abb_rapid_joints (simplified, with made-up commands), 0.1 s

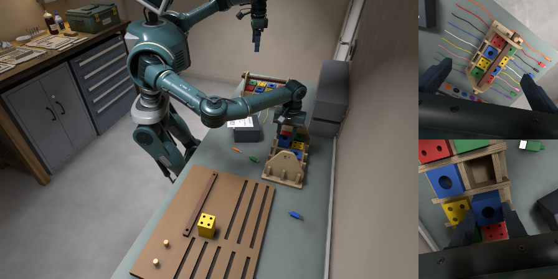R joints 73 41 -70 69 -105 94 135, 566 -309 942, 0 -1 -100, -94 34 0, 43. L joints 110 28 -87 88 -72 103 -118, 468 110 1163, 0 0 -100, 0 100 0, 110. Torso joints 426. Base. Camera 322 -1100 1599, -6 76 -65, 100 5 -3
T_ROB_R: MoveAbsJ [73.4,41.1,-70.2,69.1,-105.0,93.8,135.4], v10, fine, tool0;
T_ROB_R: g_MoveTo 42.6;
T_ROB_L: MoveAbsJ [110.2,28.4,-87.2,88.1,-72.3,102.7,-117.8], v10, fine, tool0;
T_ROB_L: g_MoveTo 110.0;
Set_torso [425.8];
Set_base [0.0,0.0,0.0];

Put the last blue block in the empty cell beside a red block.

T_ROB_R: MoveAbsJ [72.4,40.9,-70.5,68.7,-105.5,92.5,135.3], v100, fine, tool0;
T_ROB_R: g_MoveTo 33.0;
Set_base [-0.1,-0.2,0.0];
